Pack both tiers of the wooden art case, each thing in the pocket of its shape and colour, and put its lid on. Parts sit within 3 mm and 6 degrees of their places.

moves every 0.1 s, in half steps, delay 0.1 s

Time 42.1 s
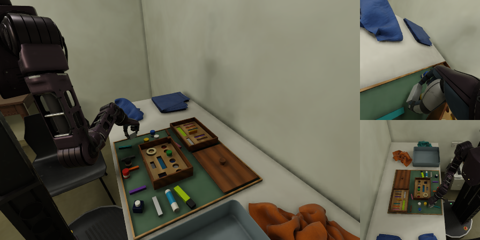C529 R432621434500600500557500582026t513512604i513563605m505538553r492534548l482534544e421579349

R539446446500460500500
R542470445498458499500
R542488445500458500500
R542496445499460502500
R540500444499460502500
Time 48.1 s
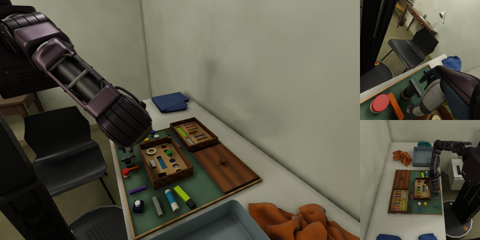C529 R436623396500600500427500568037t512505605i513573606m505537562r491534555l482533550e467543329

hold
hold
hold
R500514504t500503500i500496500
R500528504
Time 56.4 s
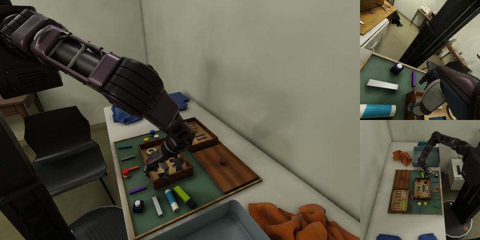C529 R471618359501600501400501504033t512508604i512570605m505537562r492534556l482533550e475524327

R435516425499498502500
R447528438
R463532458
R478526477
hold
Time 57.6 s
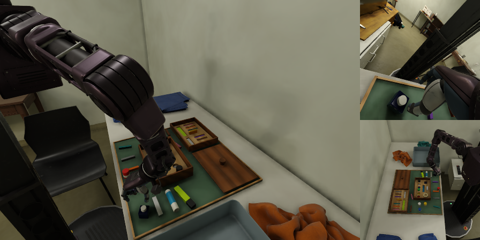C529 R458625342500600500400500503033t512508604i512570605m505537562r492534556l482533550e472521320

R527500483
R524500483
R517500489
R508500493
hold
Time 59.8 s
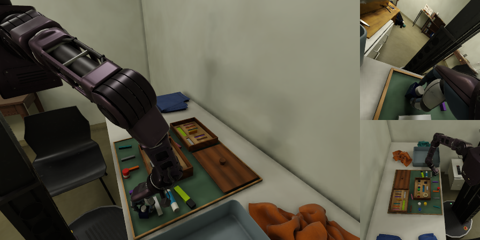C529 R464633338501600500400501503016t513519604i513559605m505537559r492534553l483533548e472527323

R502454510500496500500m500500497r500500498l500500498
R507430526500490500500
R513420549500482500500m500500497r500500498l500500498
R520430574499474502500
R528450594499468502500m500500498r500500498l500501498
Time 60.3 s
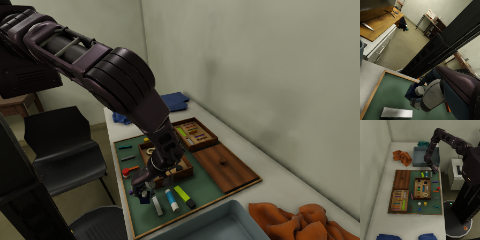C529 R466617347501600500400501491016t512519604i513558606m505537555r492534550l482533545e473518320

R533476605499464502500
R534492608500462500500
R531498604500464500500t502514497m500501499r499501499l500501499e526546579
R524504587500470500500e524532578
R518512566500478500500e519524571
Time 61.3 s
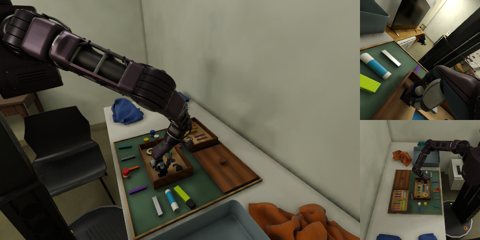C529 R475625377499600500410499456016t513519604i513558606m505538553r491535547l482535543e480532348

R498512499
R498502499
hold
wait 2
R496500503499500497500
R496504503
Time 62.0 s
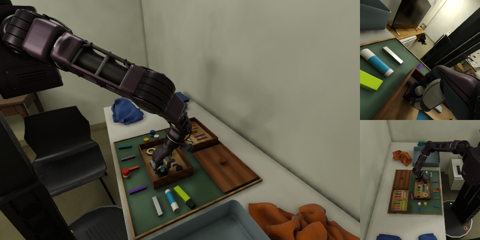C529 R475628377500600500410500456016t513519604i513558606m505538553r491535547l482535543e479535350

R496508503
R497510501
R497510501
R500510500
R500510500
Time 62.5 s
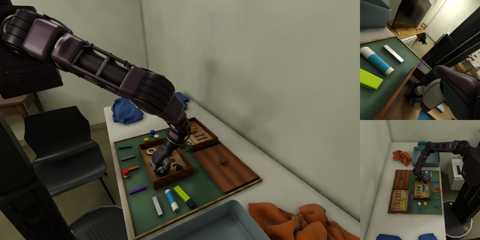C529 R475630377501600500410500456016t513519604i513558606m505538553r491535547l482535543e479537351

R497508501
R497504501
hold
hold
Rt501510498i501490497r500501500
R497496501t500504499i500496499
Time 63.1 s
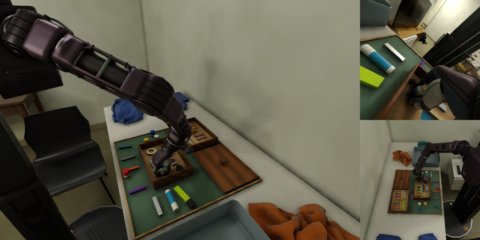C529 R475632377501600500410500456016t513519605i513558606m505538553r491535547l482535543e479537351

Rt500499500i500501500r500499500
Rt500497500i500503500r500499500
Rt500495500i500505500
Rt500491500i500509500m500499504r500500503l500499503
Rt500495500i500507500m500499506r500499503
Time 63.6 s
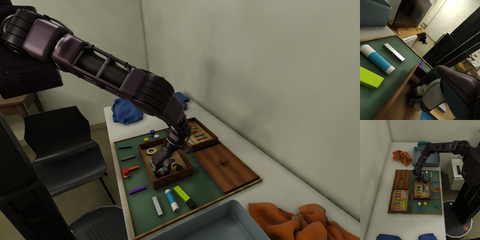C529 R475631377501600500410501456021t513516605i513562605m505538553r492535547l482535543e479537351

Ri500503500m500499506r500499506l501498505
R500496500m500500505l500499502
R498488499m500500504l501498503
R499476497r500500502
R503454490496500498500r500500502
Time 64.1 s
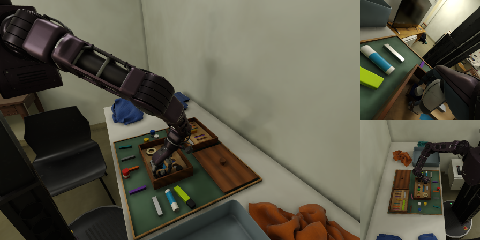C529 R475630377501600500410500456029t513511605i513568606m505536561r492534554l482533547e479537351

R508438477492500498500l500500501
R516438456488500496500e509452462
R522454437485500494500e508454468
R527486426480500492500l500501501e502474479
R528520424480500492500e496502491
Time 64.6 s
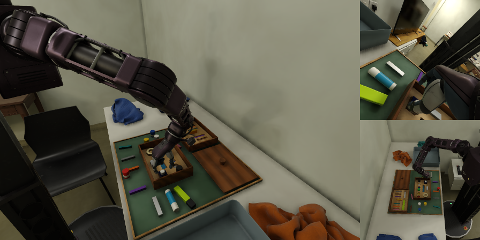C529 R479618368504600493410500456029t513511605i513568606m505536562r492534555l482532549e481527343

R526546428480500492500e493524505
R521556439484500492500e493534517
R516548456488500494500
R509530473493500496500
R503514490
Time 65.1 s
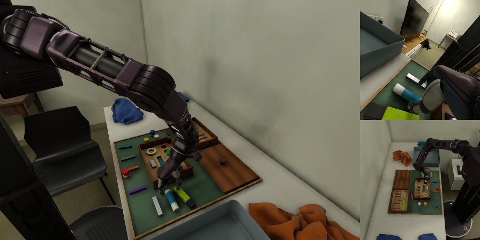C529 R485627351510597478410499457029t513511605i513568606m505536562r492534555l482533550e480531344

R499504497
hold
hold
R497502501t500501500i500499500
R497514501t500505500i500495500
R497526501499500497500
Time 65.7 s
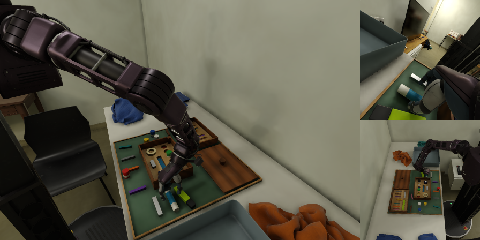C529 R486629350511597477410500457028t513511605i513567606m505536562r492534555l482533550e479533345

R499526502t500505500i500495500
R499518502t500504500i500494500
Rt500504500i500494500
Rt500504500i500494500
Rt500504500i500494500
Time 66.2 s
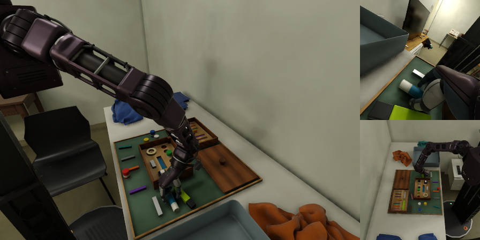C529 R486634350512596476410500457017t513518605i513558606m505536562r492534555l482533550e478537348

Rt499504500i500494500
Rt499505500i500494500
Rt500505500i501493500
Rt500503500i500496500
Rt501505499i501493498
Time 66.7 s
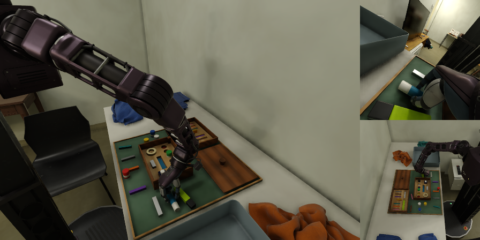C529 R486634350512596477410500457009t512523605i513552606m505536562r492534555l482533550e478537348

Rt501510497i502489496m500500498r500500498l500500498
Rt501514495i502486494m500500497l501500498
R497500501r500500497
Rt501516496i502486495m500500497l501500498
R497498501r500500498
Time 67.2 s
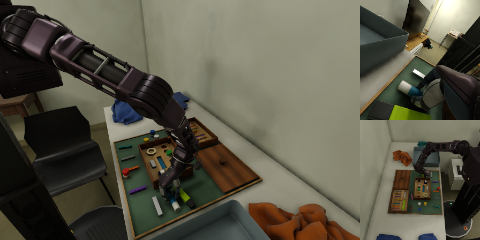C529 R486634350512597477410500457008t513523604i513550605m505537560r492534553l482533548e478537348

R498488499m500500497r500500498l500500498
R498472499
R499448502i503484495m500500497r500500498l500500498
R496430507
R492424520m500500498r500500498l500501498e513448475
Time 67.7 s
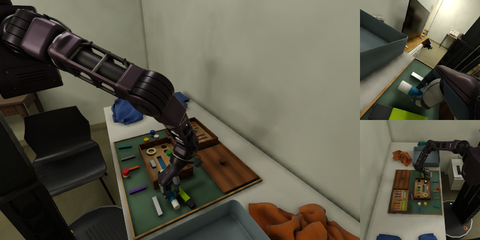C529 R486629350512596477410501457007t512524605i513550606m505537556r492534551l482533546e479533344

R487434538e516452499
R480456564499500502500t502515496m500501498r500501498e516472526
R475476582e515492549
R469492594e514502568
R469496599e512506576
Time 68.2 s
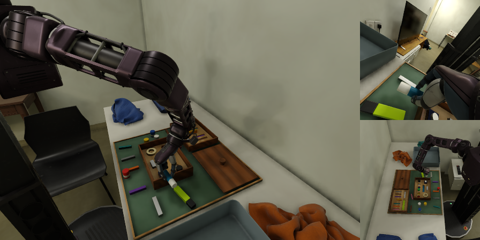C529 R482616364512597476410500456008t512524605i514550606m505538553r492534548l482534544e483524349

R468498600t503515496i501485494r499501499l500501499e506512575
R469502599e502512582
R469512594e497516589
R471526586e489524582
R476546567
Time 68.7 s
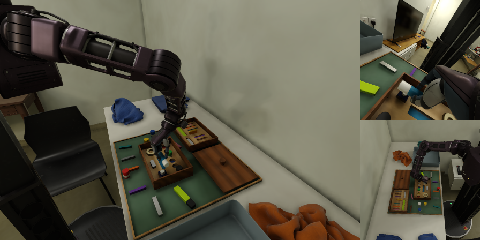C529 R474617388511596476410500456008t513523605i513550606m505538553r491535547l482535543e483527371

R483560545502500501500
R490554524
R495538509
R497518501
hold
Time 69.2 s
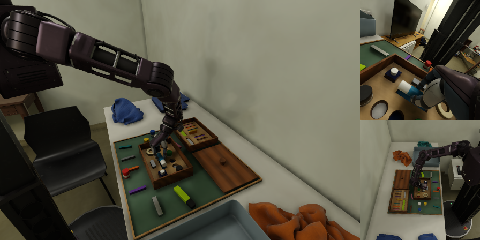C529 R471628396511597476410499457008t513523605i513550606m505538553r491535547l482535543e478536379

hold
hold
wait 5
R500500500
R500502500
R499506502
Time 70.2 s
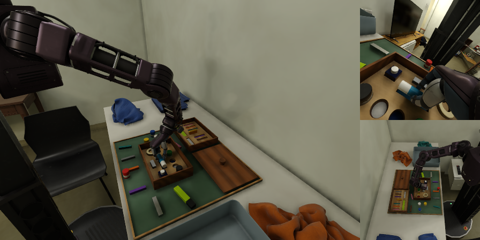C529 R471629396511597477410500456008t513523605i513550606m505538553r491535547l482535543e478537379

R499506502
R497508501
R497508501
R497506501
hold
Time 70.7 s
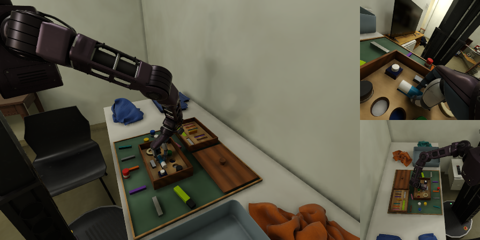C529 R471631397511597477410500456008t513523605i513550606m505538553r491535547l482535543e477539380

Rt501515495r500501500
R498500499
hold
hold
R498492499508502502500
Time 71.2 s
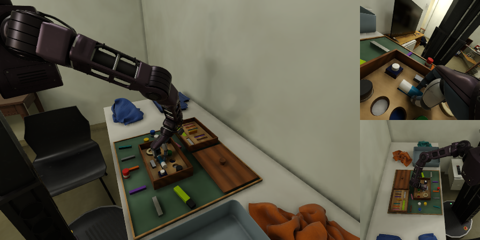C529 R471632397511597477410500456008t513523605i513550606m505538553r491536547l482535543e477539380

R496486498515502506500
R498486499517502507500
R496490498512500504500
R497494501506500501500
R497496501
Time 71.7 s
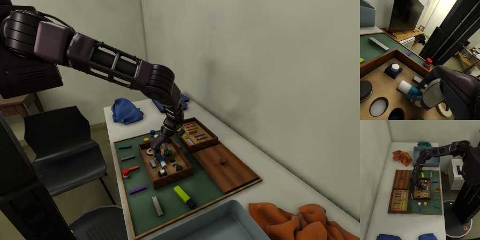C529 R471630396507599486410501457008t513523604i513550606m505538553r491536547l482535543e479536375

hold
hold
R497500501499502502500
R496502503496506503500
R496506503
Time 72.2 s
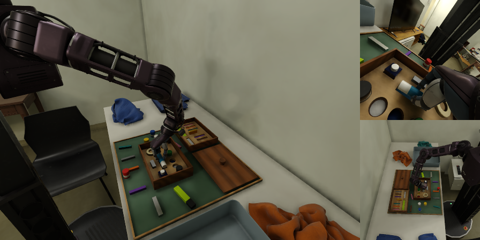C529 R471629397506599486409499459008t513523604i513550606m505538553r491536547l482535543e479537374

R497508501
R498508499t500515496
R497508501
R497506501
hold
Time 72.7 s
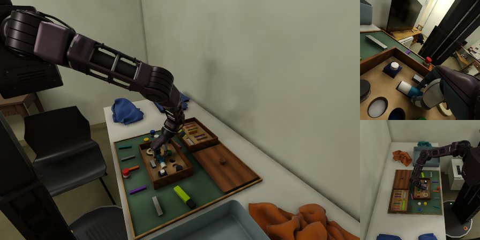C529 R471632397505599485408499460008t512523605i513550606m505538553r491536547l482535543e478538375

hold
hold
R498496499496502498500
R498492499491506495500e502492510
R499490502489508494500
R498496504
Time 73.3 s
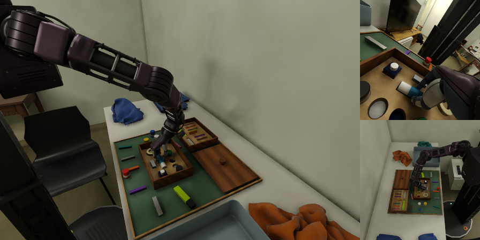C529 R471631396507598482408499461008t512523605i513550606m505538553r491536547l482535543e478538376

R497502501
R498506499
R498504499
R497502501
R497500501
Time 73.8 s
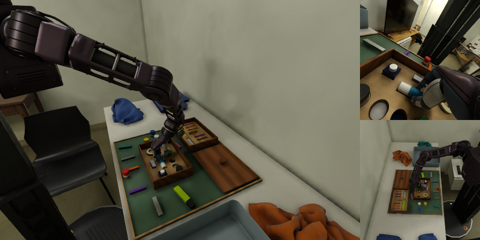C529 R471632397507598480407499463008t512523605i513550606m505538553r491536547l482535543e477538378

hold
hold
R498494499
R498488499
R497486501t503515496
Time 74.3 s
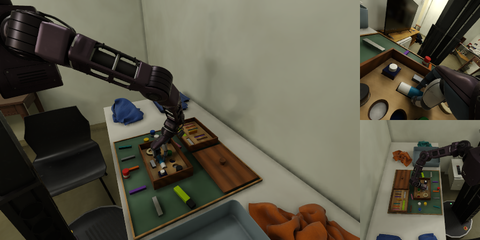C529 R471631397507598480407499463008t512523605i513550606m505538553r491536547l482535543e478538377

R497490501
hold
hold
hold
R498500499496498498500
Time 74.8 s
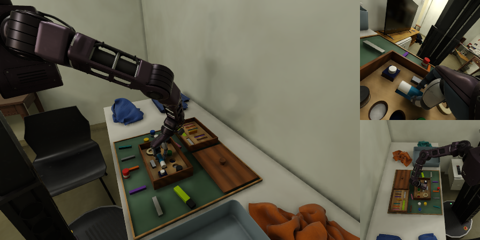C529 R471630397507598480407500463008t513523605i513549606m505538553r491536547l482535543e478537377

R498500499494494495500
R499502502494492495500
R499506502495496497500
R498508499
R496508498
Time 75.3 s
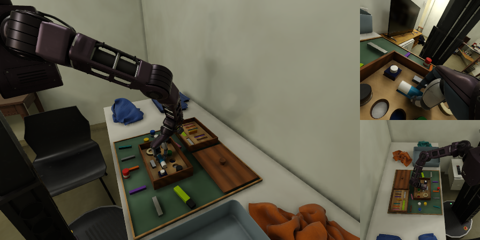C529 R471631396511596476408500460008t513523605i513549606m505538553r491536547l482535543e477538379

R497506501
hold
hold
hold
R498496499508500502500
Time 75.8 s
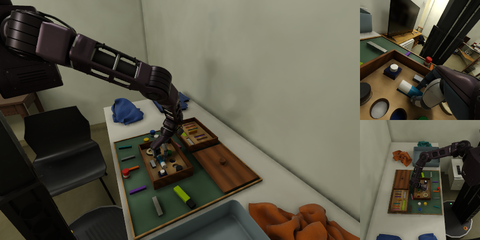C529 R471632397511596476408500460008t513523605i513549606m505538553r491536547l482535543e477539380

R499490497519498508500
R500490496522498509500
R497496496514498507500
R496504498
R497506501
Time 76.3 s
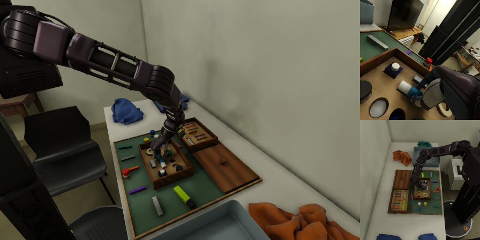C529 R471631396506599488409500459008t513523605i513549606m505538553r491536547l482535543e479537374

hold
R497502501
hold
hold
hold
R497496501495500497500
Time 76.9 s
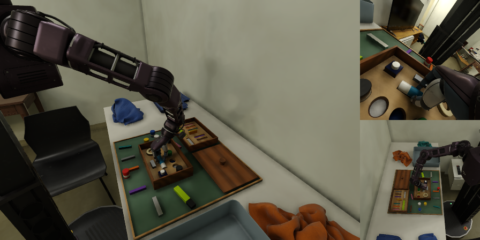C529 R471632396506599487409500459008t513523605i513549606m505538553r491536547l482535543e478538374

R498492504486500493500
R497490505479500489500
R497494505484500492500
R497502501
R498506499
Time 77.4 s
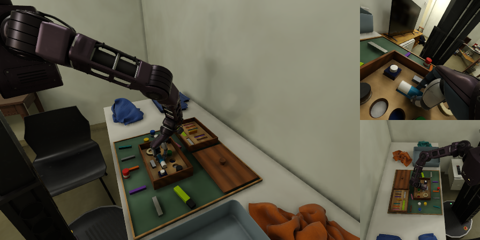C529 R471631397511597476409500459008t513523605i513549606m505538553r491536547l482535543e477538379

R498506499e498502508
hold
hold
hold
Rt500508498i501493498
R498498499t501500500i500499500
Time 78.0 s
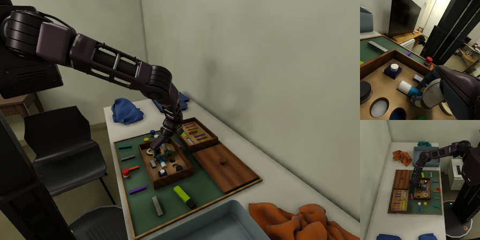C529 R471632397511597476409500459008t513523605i513549606m505538553r491536547l482535543e477538380

Rt500498500i500502500
Rt500496500i499504500
R497498501t500494500i500510499m500500502r500500501l500500501
Rt500496500i500508499m500500503r500499504l500500503
Rt500501500m500499503r500499503l501498504
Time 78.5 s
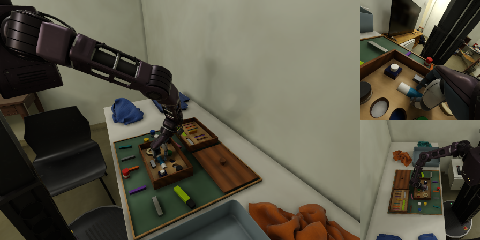C529 R471631397511597477409500459017t513518605i513557606m505538554r491536548l482535543e477538380

R498498499i500501500m500499506r500499505l500499503
R498488499i500499500m500499506r500500503l501498503
R498478499m500500505
R497476501m500500502r500500502l501499502
R500478500m500500501
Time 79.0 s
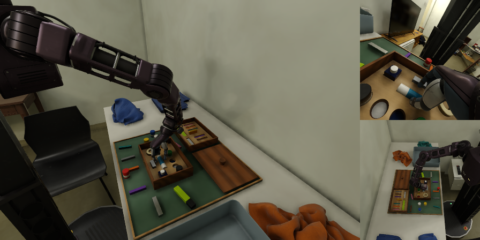C529 R471629397511597477409500459016t513519605i513559605m505536561r491535553l482533548e478537379

R497486501m500500501l500500501
Rr500499501l500500501
hold
hold
R491490495500504500500t500491500i500509500
R481476490504506502500
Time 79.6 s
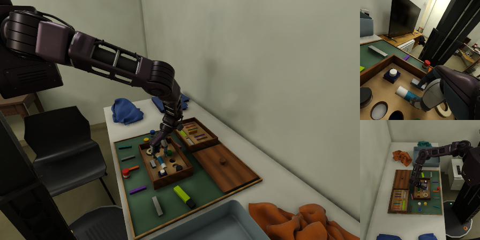C529 R471626397511597477409500459016t513519605i513559605m505536562r492534555l482532550e480534377

R463458481507512504500
R445448471511516506500
R428454465513522505500e518460423
R418470459517524507500e510470421
R412490456517526507500
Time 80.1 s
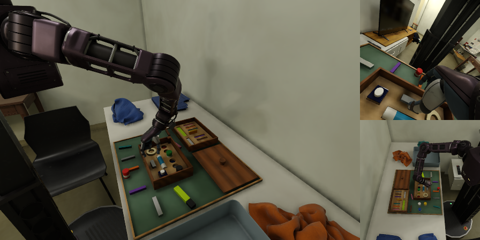C529 R459617390505599484404501472029t513511605i513568605m505536562r492534555l482532550e484525361

R412508456518526505500
R419530460518524505500
R430544466516520504500
R450542474510514503500
R470530484506510501500
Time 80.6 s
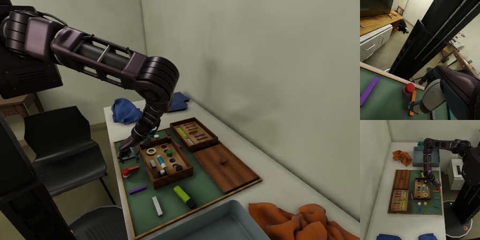C529 R439622381500600498400500491029t513511605i513568605m505536562r492534555l482532550e481529349

R485516494
R494506499
hold
hold
R497516501t500506500i500495500
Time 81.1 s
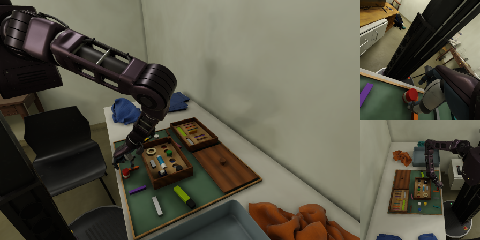C529 R437625379500600500400500494029t513511605i513568605m505536562r492534555l482532550e481531348

R497530501
R497530501i500495500
R497520501t500505500i500495500
R499510502t500505500i500495500
R499502502501500498500i500495500
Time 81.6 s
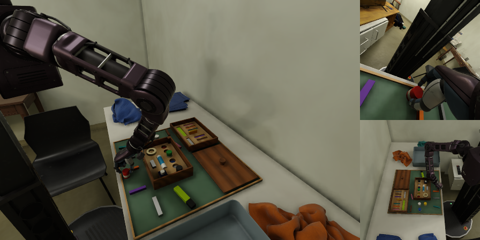C529 R436631379499600499400499494019t513517605i513561605m505536562r492534555l482532550e480534350

Rt500505500i500495500
Rt500505500i500495500
Rt500502499i500499499
Rt500506498i501494498m500500499l500500499
Rt500511497i501489497m500500497r500500498l500500498
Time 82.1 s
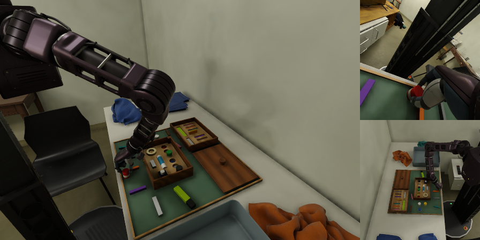C529 R437631379500600500400500494013t513521605i513557605m505536562r492534555l482532550e480535350

Rt501514496i502487496l501500498
Rm500500497r500500497l501501498
R497494501i502488497m500500497l501501498e504492502
R497482501r500500498e505486498
R503460506m500500497r500500498l500500498e510470489
